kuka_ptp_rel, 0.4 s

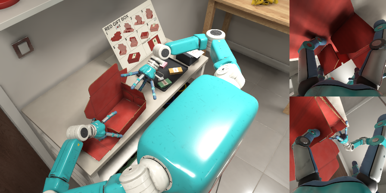R joints 56 65 -53 123 107 -43 -45, 386 -92 1058, 4 82 -57, -23 56 79, 121, tips 0 -62 121, 98 0 107, 0 73 123, -99 0 106. L joints 44 53 -54 111 -89 51 53, 406 97 924, 3 -72 -69, 100 4 0, 126, tips 0 93 110, 44 0 122, 0 -77 122, -84 0 117. Torso joints 482. Base. Camera -148 447 1901, 43 -48 -76, -76 -65 -2

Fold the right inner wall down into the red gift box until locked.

R: PTP_REL {A1 8.51, A2 -7.22, A3 -7.99, A4 0.75, A5 -16.30, A6 -2.60, A7 18.43}
R: GRIP(116.3)
R: SET_thumb({thumb_x 0.0, thumb_y -0.6, thumb_z 3.4})
